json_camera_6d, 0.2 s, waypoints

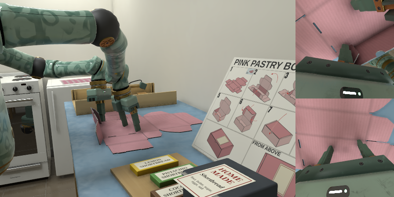R -63 101 1020, 22 92 33, 60 14 -79, 75. L -185 81 1099, 10 100 2, -41 6 -91, 0. Base. Camera 317, -4 -98 -20
{"right": {"position": [-0.063, 0.101, 1.020], "rotation": [0.769, -0.368, 0.523, 0.601, 0.135, -0.788], "gripper": 0.075}, "left": {"position": [-0.185, 0.081, 1.099], "rotation": [0.907, -0.078, -0.414, -0.410, 0.061, -0.910], "gripper": 0.000}, "base": [0.000, 0.000, 0.000]}

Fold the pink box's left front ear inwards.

{"right": {"position": [-0.063, 0.112, 1.023], "rotation": [0.764, -0.364, 0.533, 0.608, 0.126, -0.784], "gripper": 0.076}, "left": {"position": [-0.192, 0.084, 1.091], "rotation": [0.928, -0.077, -0.363, -0.360, 0.049, -0.931], "gripper": 0.000}, "base": [0.000, 0.000, 0.000]}
